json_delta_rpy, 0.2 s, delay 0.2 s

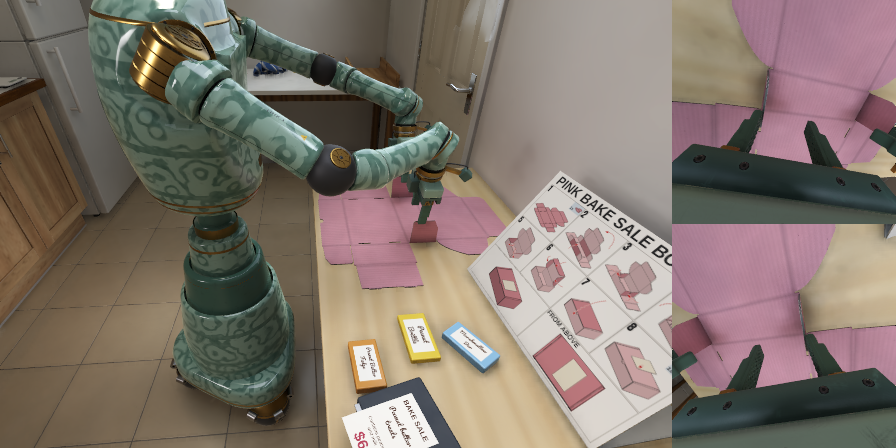R 560 -125 94, 1 21 -98, -1 -98 -21, 60. L 562 73 94, 0 -21 -98, -1 -98 21, 60. Base. Camera 258 -898 603, 9 82 -57, 100 -9 1

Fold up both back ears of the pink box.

{"right": {"position": {"x": 0.3, "y": 15.1, "z": -19.8}, "rotation": {"roll": 8.1, "pitch": 0.2, "yaw": 0.1}}, "left": {"position": {"x": 0.9, "y": -15.4, "z": -19.9}, "rotation": {"roll": -7.8, "pitch": 0.0, "yaw": 0.0}}}
